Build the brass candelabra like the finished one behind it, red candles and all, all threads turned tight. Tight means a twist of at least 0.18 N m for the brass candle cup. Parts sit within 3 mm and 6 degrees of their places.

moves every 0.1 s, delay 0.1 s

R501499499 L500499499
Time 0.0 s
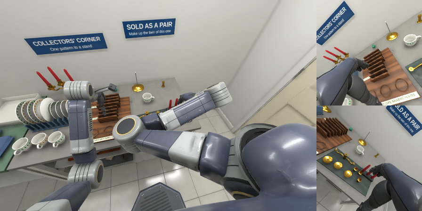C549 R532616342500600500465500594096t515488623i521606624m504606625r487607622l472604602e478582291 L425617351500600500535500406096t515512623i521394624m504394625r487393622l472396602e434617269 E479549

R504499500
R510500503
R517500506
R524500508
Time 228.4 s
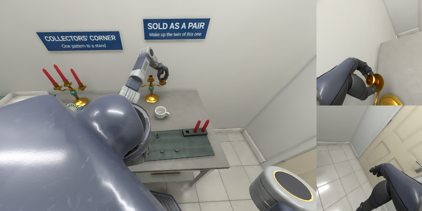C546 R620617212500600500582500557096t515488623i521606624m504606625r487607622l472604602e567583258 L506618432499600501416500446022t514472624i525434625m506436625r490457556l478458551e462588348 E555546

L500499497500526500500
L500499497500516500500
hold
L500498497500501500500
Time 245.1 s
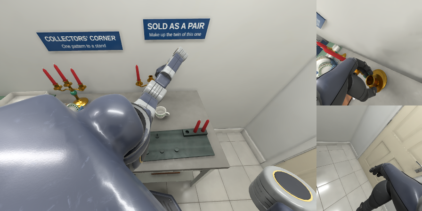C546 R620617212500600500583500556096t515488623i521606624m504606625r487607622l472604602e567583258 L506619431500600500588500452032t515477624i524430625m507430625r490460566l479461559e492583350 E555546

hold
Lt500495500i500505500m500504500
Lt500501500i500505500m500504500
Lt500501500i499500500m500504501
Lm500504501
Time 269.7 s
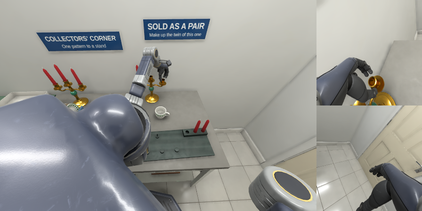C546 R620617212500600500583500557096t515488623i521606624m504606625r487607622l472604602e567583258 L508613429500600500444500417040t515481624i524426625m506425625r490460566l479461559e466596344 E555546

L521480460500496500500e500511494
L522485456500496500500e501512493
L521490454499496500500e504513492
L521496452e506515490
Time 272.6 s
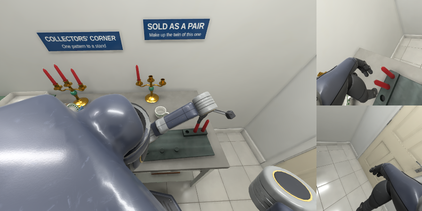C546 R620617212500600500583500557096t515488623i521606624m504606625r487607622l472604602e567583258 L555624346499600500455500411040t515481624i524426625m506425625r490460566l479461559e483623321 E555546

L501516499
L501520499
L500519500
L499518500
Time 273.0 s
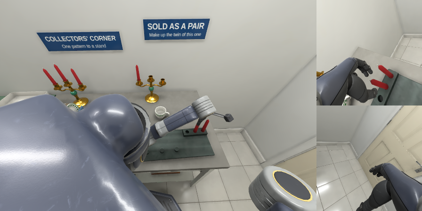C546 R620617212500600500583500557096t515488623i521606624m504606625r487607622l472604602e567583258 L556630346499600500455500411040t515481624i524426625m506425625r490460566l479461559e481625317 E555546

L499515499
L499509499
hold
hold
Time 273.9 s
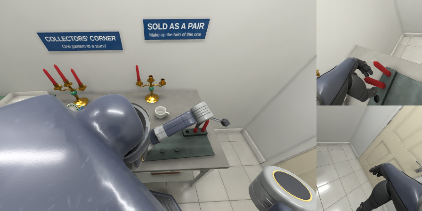C546 R620617212500600500583500557096t515488623i521606624m504606625r487607622l472604602e567583258 L556636346499600500455500411033t515477624i524429625m506429625r490460566l479461559e479628312 E555546

Lt500496500m500504500
Lt500496500i500504500m500504500
Lt500496500i500504500m500504500
Lt500496500i500504500m500504500
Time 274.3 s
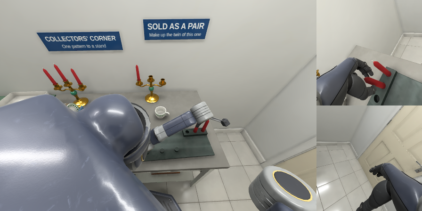C546 R620617212500600500583500557096t515488623i521606624m504606625r487607622l472604602e567583258 L556636346499600500455500411024t515472624i524433625m506433625r490460566l479461559e479628312 E555546

Lt500496500i500504500m500504500
Lt500496500i500504500m500504500
Lt499496500i500504500m500504500
Lt499496500i499504500m500504500
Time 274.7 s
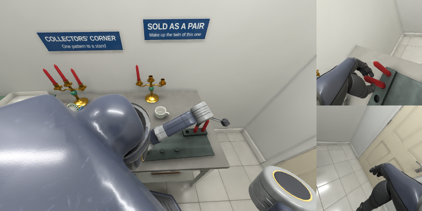C546 R620617212500600500583500557096t515488623i521606624m504606625r487607622l472604602e567583258 L556636346499600500455500411015t516468624i524438625m506438625r490460566l479461559e479628312 E555546

Lt500498500i499504500m500504500
Lt500501500i499499500m500505500
Lt501496499i500501500m500500499
Lt501491497i500502499m500501499r500500499l500500499
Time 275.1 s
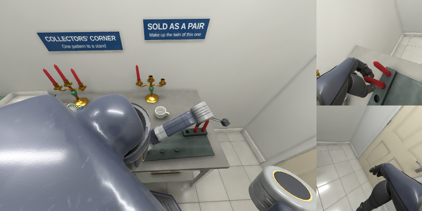C546 R620617212500600500583500557096t515488623i521606624m504606625r487607622l472604602e567583258 L556636347499600500455500411012t515468625i523439625m506442625r490460566l479461559e479628312 E555546

Lt501488497i500504499r500500497l500500497
Lt500491498m500503499l501500497
L500494499i499505499r500500497
L500485499i499505498m500504498r500500497l501499498
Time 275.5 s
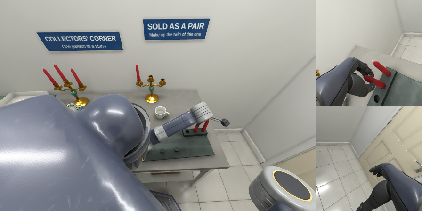C546 R620617212500600500583500557096t515488623i521606624m504606625r487607622l472604602e567583258 L556636346499600500455500411010t515465624i524439626m506441625r490460563l479461557e479628312 E555546

L499477500l500500498
L497473503t501492497i499505498r500500497l500500498e508488521
L493474513t501491497r500500497l500500498e503487522
L487478528500501500500l500499498
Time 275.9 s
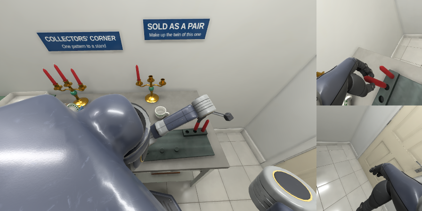C546 R620617212500600500583500557096t515488623i521606624m504606625r487607622l472604602e567583258 L555626348499600500455500411010t515465624i524439625m507441625r490460560l479460554e481624319 E555546

L482480538500503500500r500499498l500499498
L479480542500503500500
L478480542500502500500i499505499r500499498l500499498
L478479541t502489497i499506499m499504499e490484519
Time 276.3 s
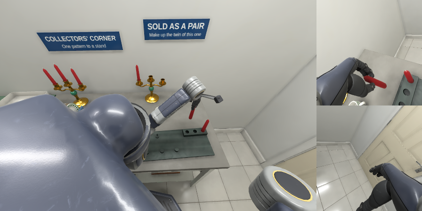C546 R620617212500600500583500557096t515488623i521606624m504606625r487607622l472604602e567583258 L548618365499600500452500412010t515465624i524439625m507441625r491459558l479459552e479619326 E555546

L477477539i499506498m499505498r499499499e489482520
L476476538
L476477538i498507498r499498499
L476476538
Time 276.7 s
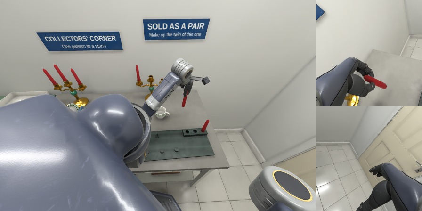C546 R620617212500600500583500557096t515488623i521606624m504606625r487607622l472604602e567583258 L538608382499600500451500413009t515465624i524439625m506442624r490459556l478458551e475612334 E555546

L475476537501499500500
L474476536
L474476536500499500500e491475517
L474476537e491473516
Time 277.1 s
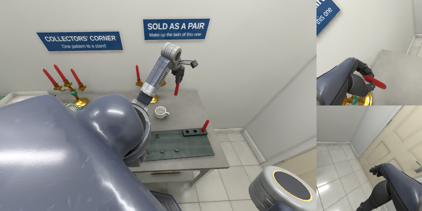C546 R620617212500600500583500557096t515488623i521606624m504606625r487607622l472604602e567583258 L527598399499600500452500412009t515465624i524439626m506442624r490457556l478458551e472603341 E555546

L474477538e493473514
L474479538t501490497i499508497m500503499e494473513
L474483537501502500500
L474487538501504500500
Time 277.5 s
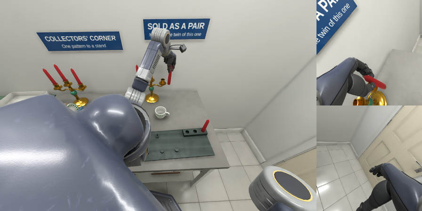C546 R620617212500600500582500557096t515488623i521606624m504606625r487607622l472604602e567583258 L516589417499600499452499412009t515465624i524439626m506442625r490457556l478458551e469590348 E555546

L476492533501505500500
L482499524501506500500
L490502514502505500500
L496501504
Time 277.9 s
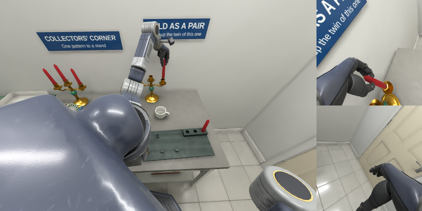C546 R620617212500600500583500557096t515488623i521606624m504606625r487607622l472604602e567583258 L507587430499600500445499417009t515465624i524440625m506442625r490457556l478458551e467581351 E555546

hold
L500499498500500500500
hold
hold
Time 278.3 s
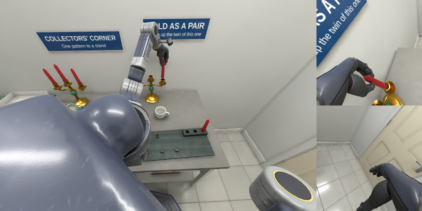C546 R620617212500600500583500557096t515488623i521606624m504606625r487607622l472604602e567583258 L506587431499600501444500417009t515465624i524440625m506442625r490457556l478458551e467580352 E555546

L500505497501500498500
L499510496502500497500
L498510496502500498500
L499508497501500499500
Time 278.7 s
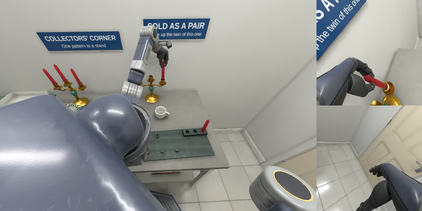C546 R620617212500600500583500557096t515488623i521606624m504606625r487607622l472604602e567583258 L506590431502600502444503417009t515465624i524440625m506442625r490457556l478458551e466583350 E555546

L500508498
L500508498
L500508499
L499508499
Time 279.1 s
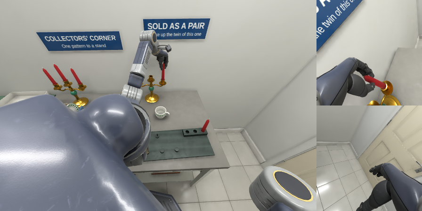C546 R620617212500600500583500556096t515488623i521606624m504606625r487607622l472604602e567583258 L506594430502600503444504417009t515465624i524440625m506442625r490457556l478458551e466587349 E555546

L499505498
hold
hold
hold
hold
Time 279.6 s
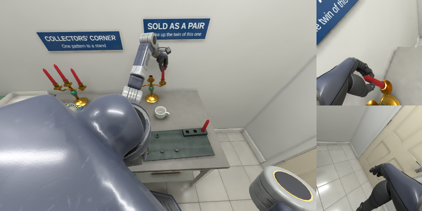C546 R620617212500600500583500556096t515488623i521606624m504606625r487607622l472604602e567583258 L506596431502600503444504417009t515465624i524440625m506442625r490457556l478458551e466589349 E555546

L500499498
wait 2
L500499498t501495499i499504499m500501500
Lt501500500i500501500m500501500
Lt500501500i500498500m500498500
Lt500503500i500497500m500497500
Lt500503500i500496500m500495500
Lt500509500i500492500m500491500r500501502l500501501
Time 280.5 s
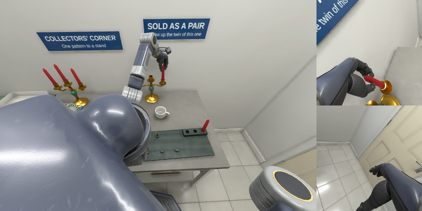C546 R620617212500600500583500556096t515488623i521606624m504606625r487607622l472604602e567583258 L506597430502600503444504417014t515467625i524437626m506440625r490457556l478458551e466589349 E555546

Lt500511500i500491500m500489500r501503503l501503503
Lr500502506l501502505
Lr500501504
Li499499500r500500503l500500502
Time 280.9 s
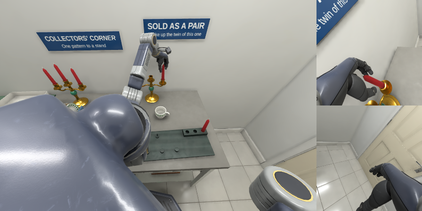C546 R620617212500600500583500557096t515488623i521606624m504606625r487607622l472604602e567583258 L506597430502600503444504417034t515478625i524428626m506429625r490460560l479461555e466589348 E555546

Lr500499504l500499503
Lm501499500
Lr500500502l500500503
Lr500500502
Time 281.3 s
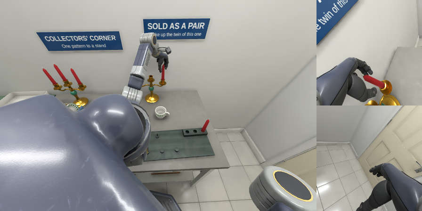C546 R620617212500600500583500557096t515488623i521606624m504606625r487607622l472604602e567583258 L506597430502600503444504417036t515479625i523427626m506427625r490459565l478460558e466589348 E555546

Lr500501501
hold
Ll501500501
L500497498t500502500i500498500m500499500
L499487498
L500476497i500499500
L502467496
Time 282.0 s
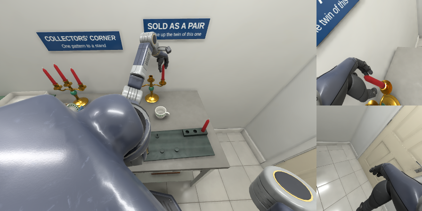C546 R620617212500600500583500557096t515488623i521606624m504606625r487607622l472604602e567583258 L506595430502600503444503417038t514480625i523426626m507426625r490460566l479461560e466587349 E555546

L508466494e503477508
L525479489
L541496482499500501500
L546509473
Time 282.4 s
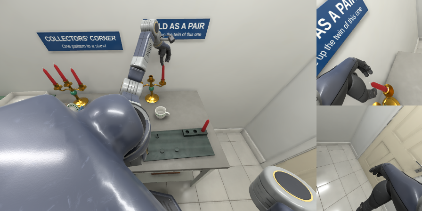C546 R620617212500600500583500556096t515488623i521606624m504606625r487607622l472604602e568583258 L511583428502600503444504417039t514480625i523426626m507426625r490460566l479461560e468580352 E555546

L541514466
L532518460
L524520455499500500500
L520522453e502529486
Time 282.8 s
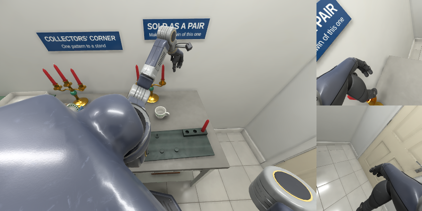C546 R620617212500600500583500557096t515488623i521606624m504606625r487607622l472604602e567583258 L529589414501600502444502417039t514480625i523426626m507426625r490460566l479461560e474589349 E555546

L518523452e500528484
L518523453
L521523453
L523523454
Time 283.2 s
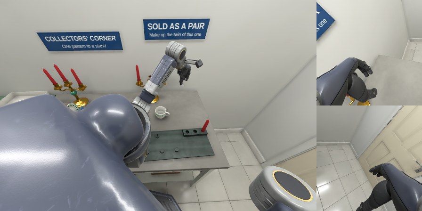C546 R620617212500600500583500556096t515488623i521606624m504606625r487607622l472604602e567583258 L537599394501600502444502417039t514480625i523426626m507426625r490460566l479461560e475603342 E555546

L525522455
L526522456499500501500e510515486
L527521457e511513487
L528521457e514513487
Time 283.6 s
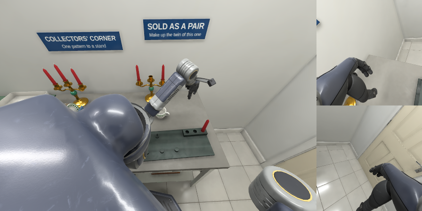C546 R620617212500600500583500557096t515488623i521606624m504606625r487607622l472604602e567583258 L548610375501600501444501417039t514480625i523426626m507426625r490460566l479461560e479612334 E555546

L528521457e515512487
L528521459e515508488
L528520462499500501500
L522515469
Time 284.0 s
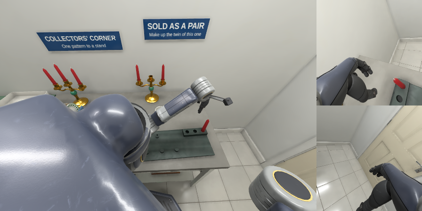C546 R620617212500600500583500556096t515488623i521606624m504606625r487607622l472604602e567583258 L560619357500600501444501417039t514480625i523426626m507426625r490460566l479461560e485617328 E555546

L515510479
L507505489
hold
hold
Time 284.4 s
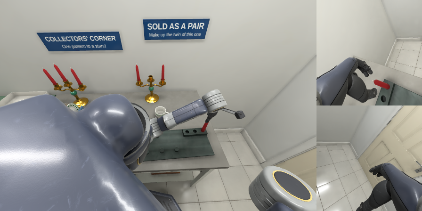C546 R620617212500600500583500557096t515488623i521606624m504606625r487607622l472604602e567583258 L567624347499600500444500417039t514480625i523426626m507426625r490460566l479461560e489618326 E555546

L499499500
hold
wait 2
L499499500
hold
